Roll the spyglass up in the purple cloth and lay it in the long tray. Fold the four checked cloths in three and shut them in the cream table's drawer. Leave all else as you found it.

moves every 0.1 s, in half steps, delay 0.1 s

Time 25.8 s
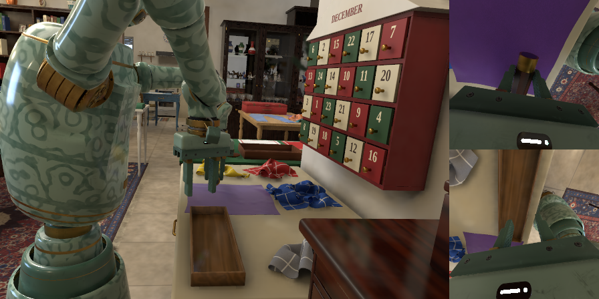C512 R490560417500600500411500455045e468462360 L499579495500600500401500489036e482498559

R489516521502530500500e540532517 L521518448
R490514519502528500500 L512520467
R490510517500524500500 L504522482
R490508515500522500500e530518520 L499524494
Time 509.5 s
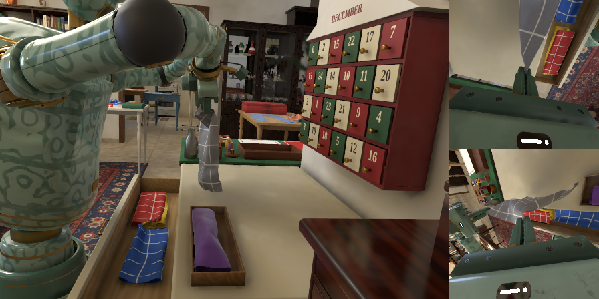C512 R489521470500575567515566426004e470484362 L482527531512599504401512492002e434493586

R492506499 L496480503512496500500
L496490501
L498496500502498500500
hold
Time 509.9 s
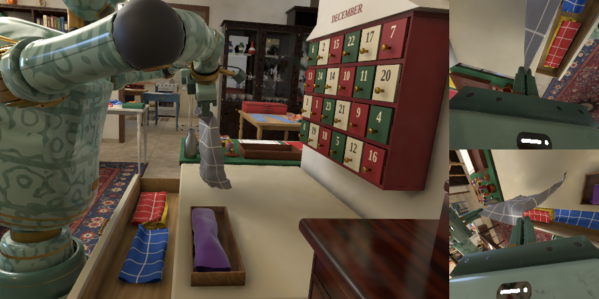C512 R489522470500574567515566427004e470484362 L482523532512599511401514490002e435488585

hold
hold
hold
hold
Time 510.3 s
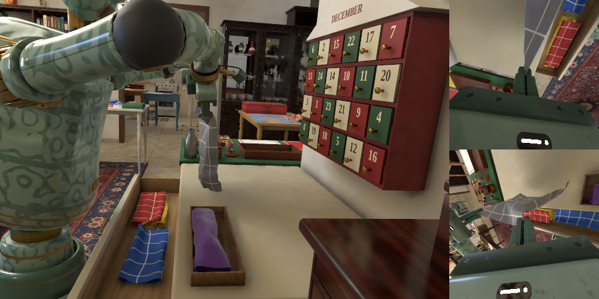C512 R489522470500574567515566427004e470484362 L482523532512599512401513490002e435488584

hold
hold
hold
hold
